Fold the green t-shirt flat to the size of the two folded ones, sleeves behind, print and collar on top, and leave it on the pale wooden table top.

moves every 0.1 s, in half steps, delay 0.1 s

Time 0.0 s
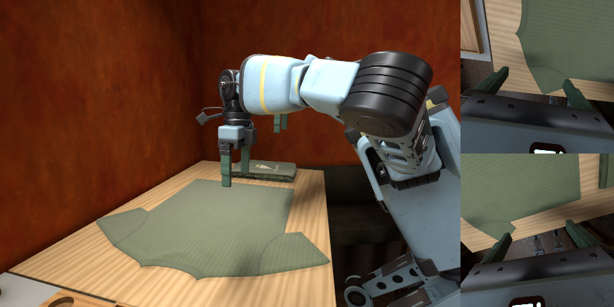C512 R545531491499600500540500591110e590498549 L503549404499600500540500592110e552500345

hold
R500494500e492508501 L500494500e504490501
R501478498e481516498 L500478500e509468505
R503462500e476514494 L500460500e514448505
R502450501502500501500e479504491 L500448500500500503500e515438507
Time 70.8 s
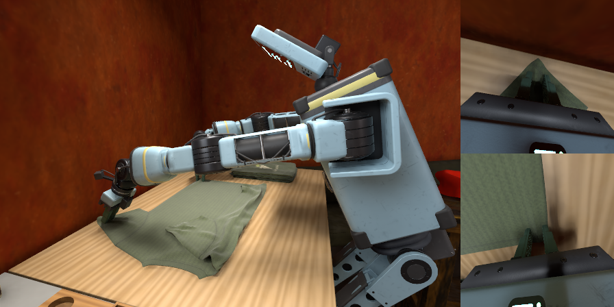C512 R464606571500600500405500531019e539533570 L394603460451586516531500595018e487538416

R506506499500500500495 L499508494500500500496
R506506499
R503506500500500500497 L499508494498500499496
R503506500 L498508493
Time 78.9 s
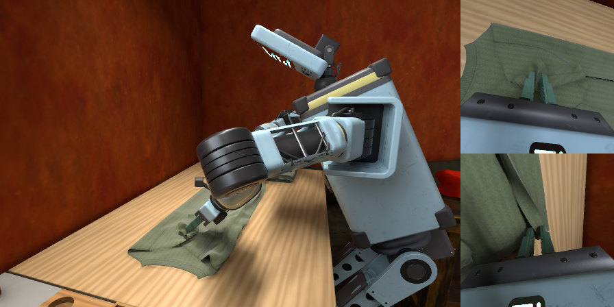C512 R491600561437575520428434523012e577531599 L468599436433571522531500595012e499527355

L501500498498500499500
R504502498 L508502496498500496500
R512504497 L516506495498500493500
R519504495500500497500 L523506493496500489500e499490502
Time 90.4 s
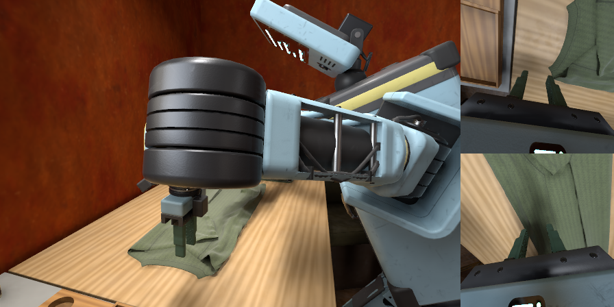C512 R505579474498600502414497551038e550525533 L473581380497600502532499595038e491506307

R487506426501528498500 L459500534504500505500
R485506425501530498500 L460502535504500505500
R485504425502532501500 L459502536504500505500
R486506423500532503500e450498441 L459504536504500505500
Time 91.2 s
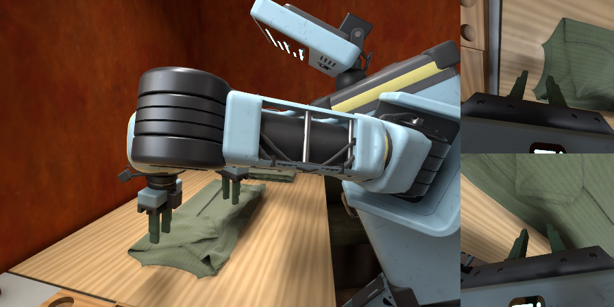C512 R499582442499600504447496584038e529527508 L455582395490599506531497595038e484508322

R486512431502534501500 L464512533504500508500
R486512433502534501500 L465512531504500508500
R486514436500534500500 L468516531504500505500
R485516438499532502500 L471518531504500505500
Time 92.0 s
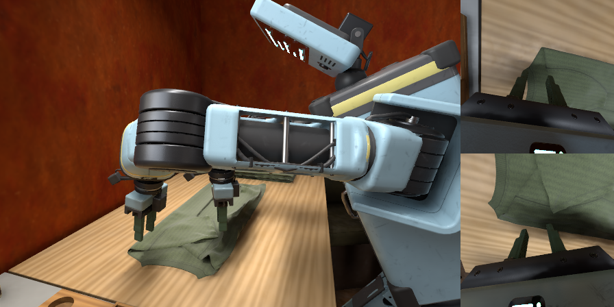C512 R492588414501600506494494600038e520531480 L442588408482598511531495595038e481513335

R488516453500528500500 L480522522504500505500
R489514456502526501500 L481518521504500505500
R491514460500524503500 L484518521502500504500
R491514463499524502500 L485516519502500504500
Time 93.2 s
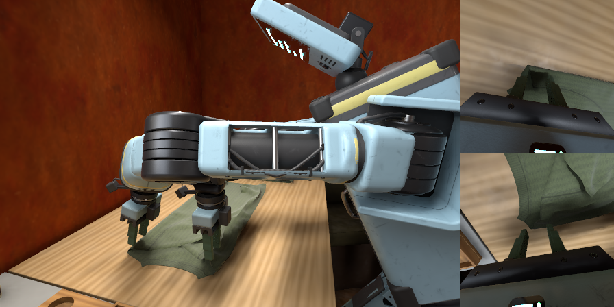C512 R488594397502600507531492595038e519535462 L435596417476596515531493595038e479519343

R500504500 L500502500e500492503
R500508500 L500506500
R499512502 L500510500
R499518502 L500512500
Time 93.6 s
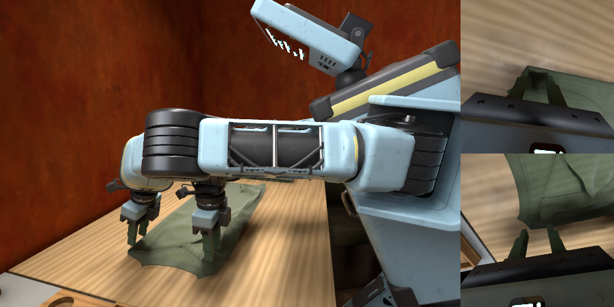C512 R488595397502600507531493595038e519536462 L435597417476596515531493595038e479519344

R499524502 L500516500
R500526503e502506504 L500520500
R499524502 L500520500
R498524503 L497518500
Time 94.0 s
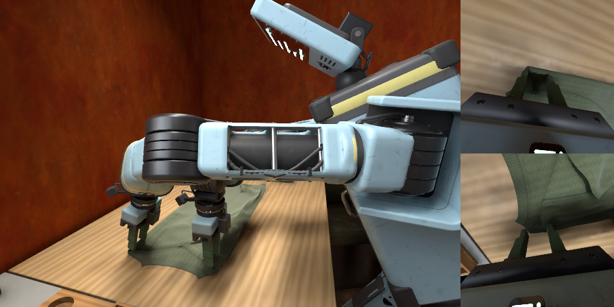C512 R488600397502600507531493595038e520538461 L435601417476596515531493595038e479521344

R499524502 L497516500
R499522502 L498516499
R500516500 L500512500
R500510500 L500508500
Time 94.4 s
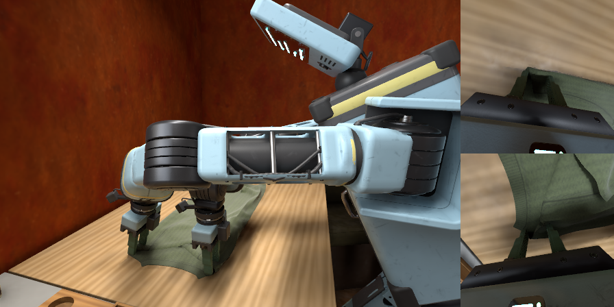C512 R487605398502600507531492595038e520540461 L434604417476596515531493595038e479523345

hold
hold
R500504503498502499496 L502506501500502500496
R501504506498502499490 L502508504500502500490
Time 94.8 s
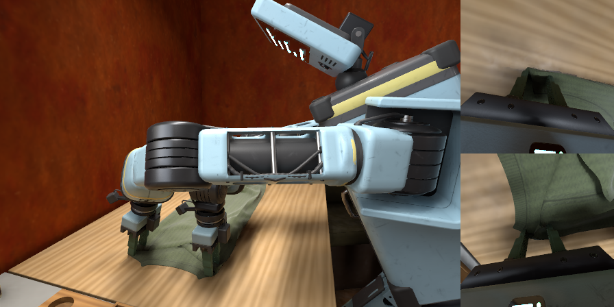C512 R487606397502600507531493595037e520541461 L434604417476596515531493595038e479523345

R501504506500500500500 L502508504500500500490
R501504506500500500497 L502508504501500498490
R501504506 L504508505
R501504506500500500496 L502506504498500499493
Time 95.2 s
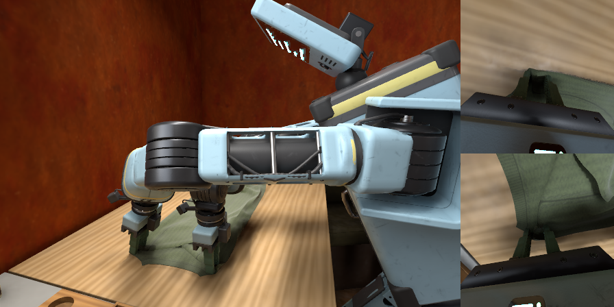C512 R488606398502600507531493595025e520541463 L434604418476596516531493595028e479523346

R502504507 L502506507
R502506507500500500496 L502508504500500500496
R501504506 L502508504
R501504506501500498495 L502508504498500499496
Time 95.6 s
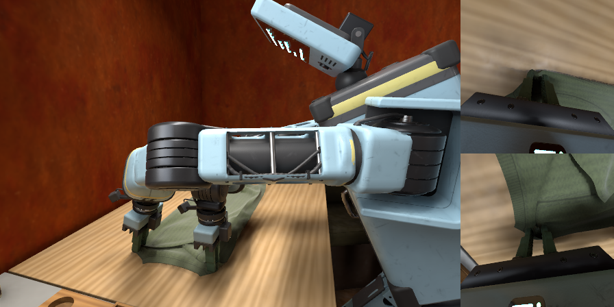C512 R488606399501600507531493595018e520541464 L435604419475596516531493595018e479523346

R501506508
R499506507500500500496 L502508504498500499495
R501506506 L502508504
R501506506 L502508504
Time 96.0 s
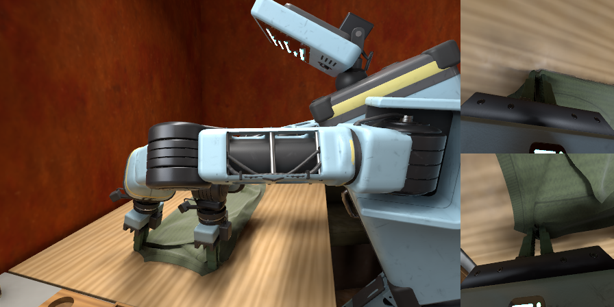C512 R488606400501600507531493595011e520541465 L435604420476596515531493595011e479523347

R501506506
hold
hold
R499506504501500498497 L502508501500500500496
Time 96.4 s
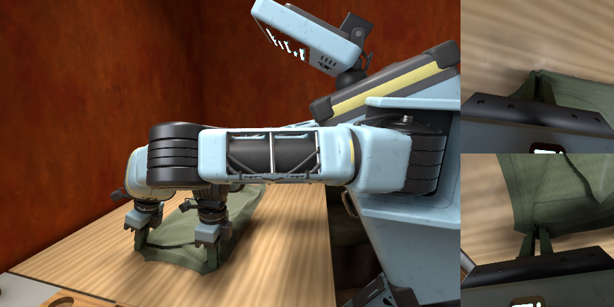C512 R488606400501600507531493595011e520541465 L435604420476596515531493595011e479523348

R499506504501500498497 L500508503500500500504
R500506503 L500508503501500498505
R500506503
L500508500498500499490
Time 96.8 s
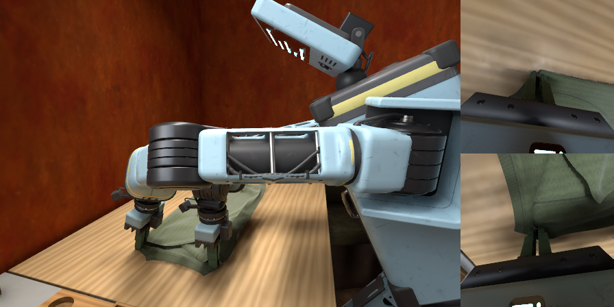C512 R488606401502600507531493595007e520541465 L435604421476596516531493595008e479523348

hold
hold
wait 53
R499500504498500499500 L500504500
R501494506497500500500 L502498501
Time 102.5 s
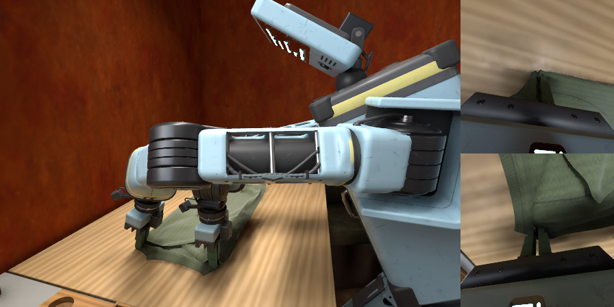C512 R488606401502600507531493595007e520541466 L435604421476596515531493595006e479523348

R502488507497500500500 L502490504497500500500
R502480507496500502495 L501482506496500502500
R502474507494500501500 L502476507493500502500
R502472507494500501500 L504472508493500502500e501474518
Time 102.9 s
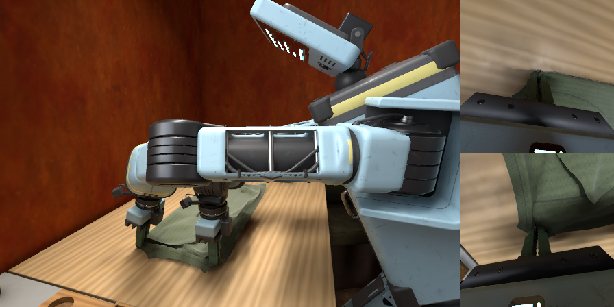C512 R489602402501600504531496595004e520539470 L436601422475596513531495595006e479521349

R504468508494500501500 L503468512493500502500
R504464511493500502500 L501466511493500502500
R505464514493500502500e500480536 L503464512493500502500
R505462516492500501500e500478536 L505460514493500502500
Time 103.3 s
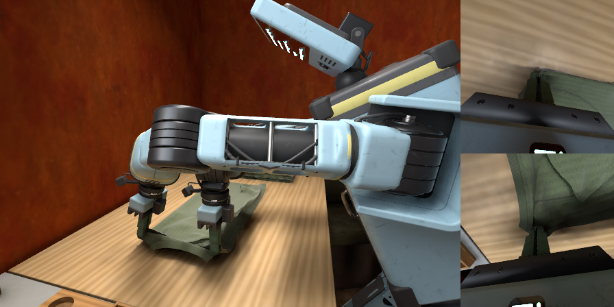C512 R489595404499600500531501595004e520536476 L436594424474596508531501595006e480516353

R506460518490500503500 L506460518490500503500
R507462521488500503500 L505462519488500503500
R507466521485500503500 L507466521485500506500
R507468521485500503500 L507468521485500506500
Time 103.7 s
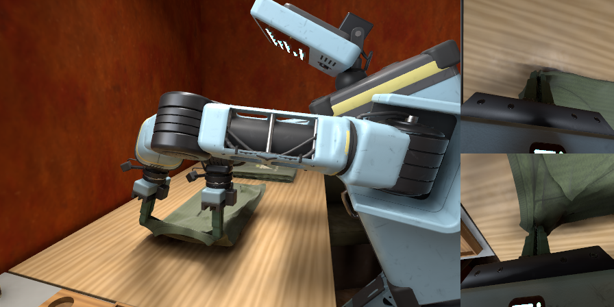C512 R491587408497600491531509595004e521533485 L438586428472596501531509595006e481511360

R505474519484500505500 L505474519484500505500
R505480519485500506500 L504476518484500505500
R506484518486500505500 L505482516485500506500
R506486515488500503500 L505486514488500506500
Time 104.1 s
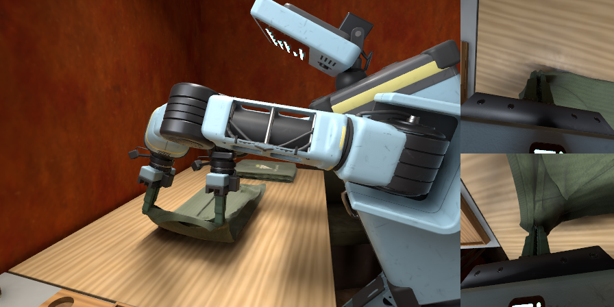C512 R492581413493598480531521593004e524534495 L439580432468594490531521593006e483508369

R505488514488500503500 L505490514489500504500
R504492511490500503500 L504492511490500503500
R503494510493500502500 L503494510492500504500
R501496506494500501500 L501496506493500502500
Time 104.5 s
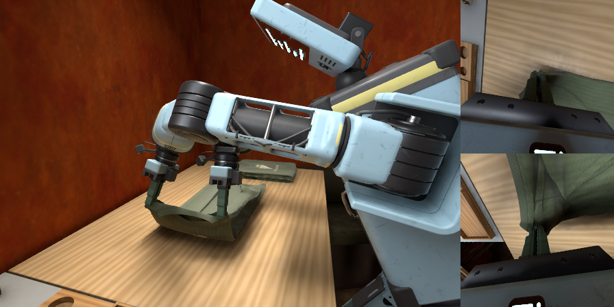C512 R493579415491596473530529591004e526536501 L440578435465592482530529591006e485508375

R502498501
R502500501 L500500500
hold
hold
hold
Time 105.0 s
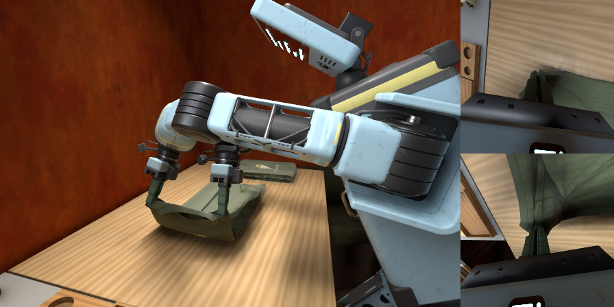C512 R493578416491595471530531590004e527536502 L440577435465591480530531590006e485508376

hold
B500497500
B500493500
R500500503499500502500 B500488500
R500500503 B500484500
B500479500
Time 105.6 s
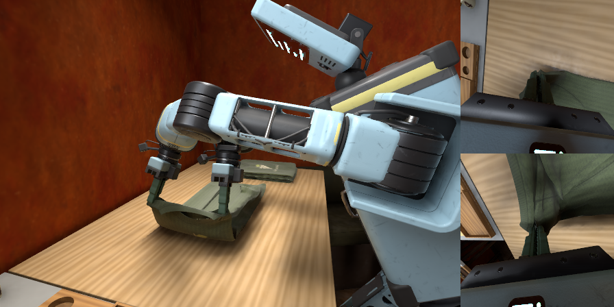C512 R494578419490595471530531590004e528536507 L441577438465592481530531590006e487508380

B500475500
B500472500
B500469500
B500467500
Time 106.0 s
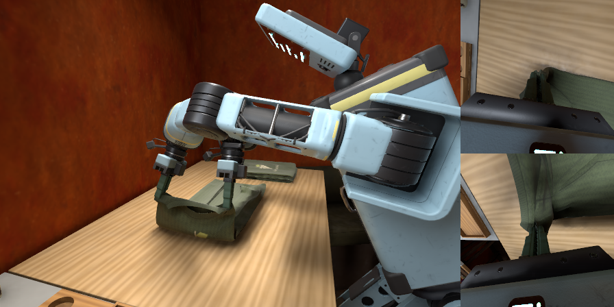C512 R498578430490595471530531590004e532536518 L445577449465591480530531590006e490508391

B500465500
B500463500
B500462500
B500463500
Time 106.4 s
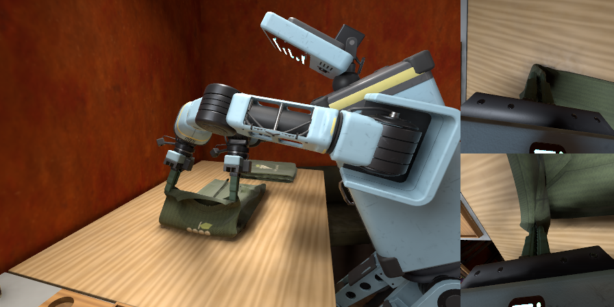C512 R502578444490595471530531590004e537536533 L449577464465591480530531590006e495508406

B500463500
B500464500
B500466500
B500468499
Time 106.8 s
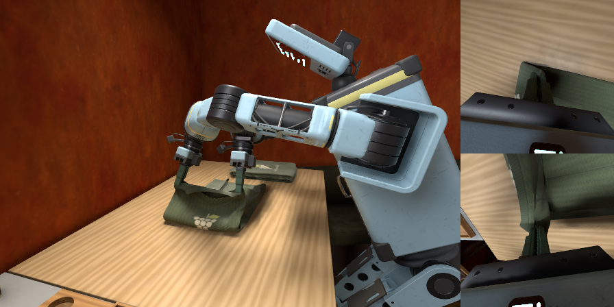C512 R507578460490595471530531590004e542536548 L454577479465591480530531590006e500508421

B500471499
B500475500
B500479501
B500482500
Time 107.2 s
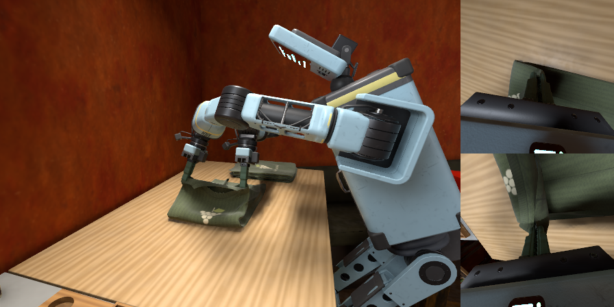C512 R511578471490595471530531590004e545536558 L458577491465591480530531590006e504508432

B500487500
B500492500
hold
B500499500
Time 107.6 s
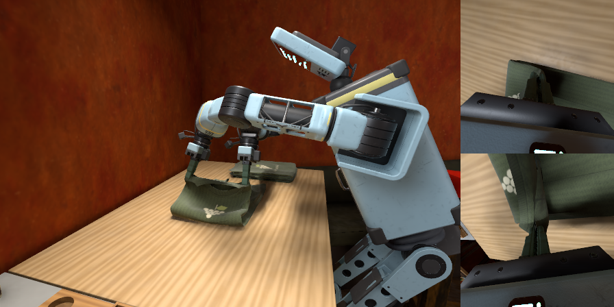C512 R513578476490595471530531590004e547536562 L460577495465591480530531590006e505508436

B500499500
B500497500
B500496500
B500496500
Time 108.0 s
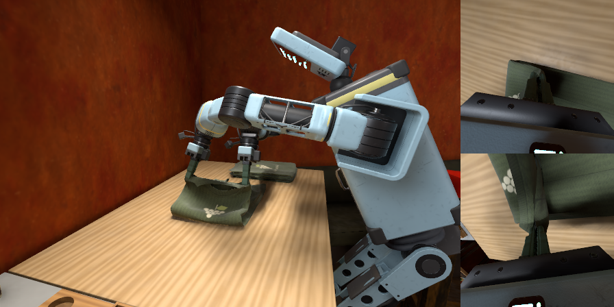C512 R513578476490595471530531590004e547536563 L460577496465591480530531590006e505508437

B500495500
B500494500
B500493500
B500493500
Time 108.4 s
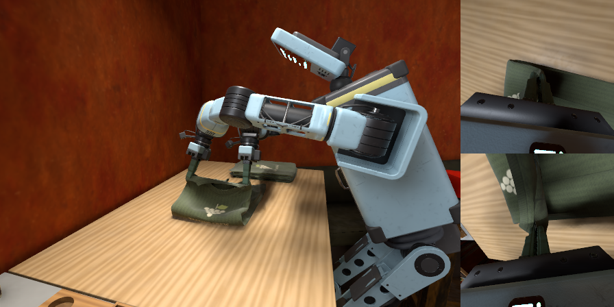C512 R514578478490595471530531590004e548536565 L460577498465591480530531590006e506508439

B500492500
B500491500
B500491500
B500491500
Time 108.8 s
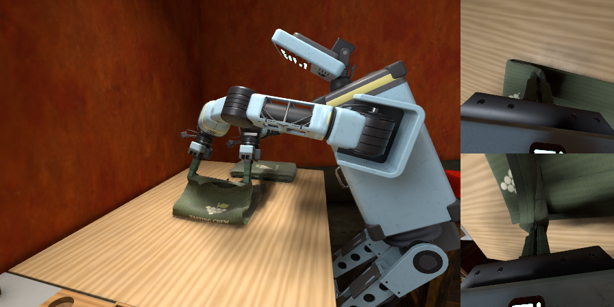C512 R515578482490595471530531590004e549536569 L461577501465591480530531590006e507508442

B500490500
B500489500
B500489500
B500489500
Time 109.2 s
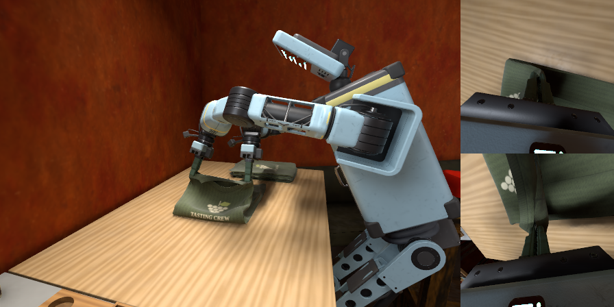C512 R516578486490595471530531590004e550536573 L463577505465591480530531590006e508508447

B500489500
B500490500
B500490500
B500489500
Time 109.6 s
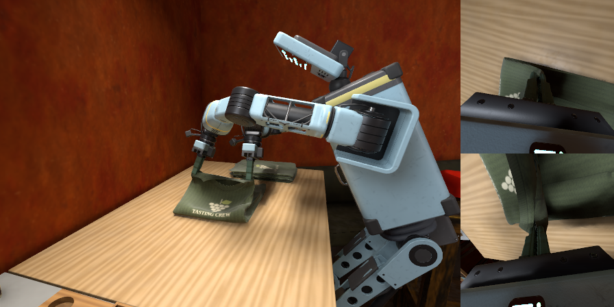C512 R517578491490595471530531590004e551536577 L464577510465591480530531590006e510508451

B500489500
B500490500
B500491500
B500491500
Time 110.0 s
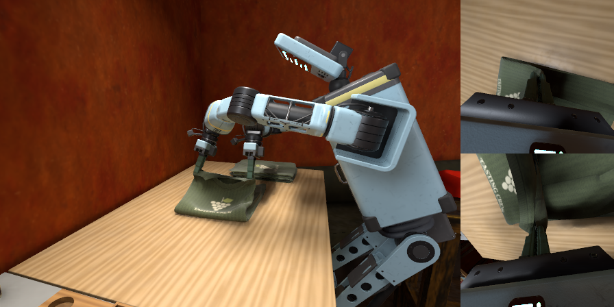C512 R519578495490595471530531590004e553536582 L466577514465591480530531590006e511508455

B500491500
B500492500
B500493500
B500493500
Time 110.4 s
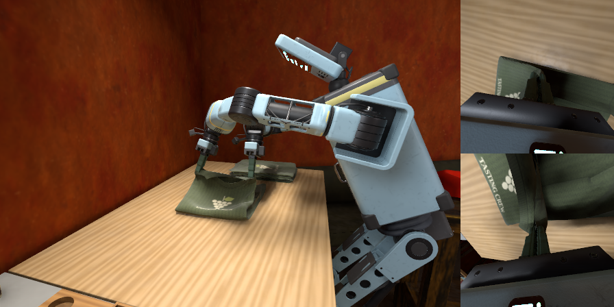C512 R520578498490595471530531590004e554536585 L467577518465591480530531590006e512508459

B500494500
B500495500
B500496499
B500497500
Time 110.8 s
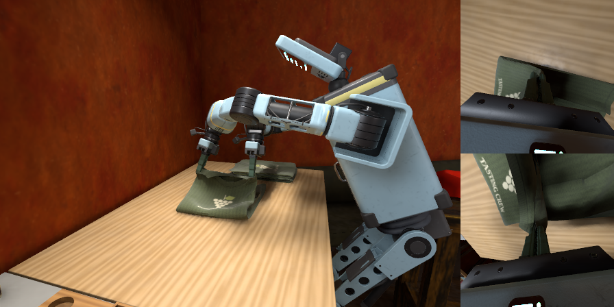C512 R521578501490595471530531590004e555536587 L468577520465591480530531590006e513508461

hold
B500499500
hold
hold
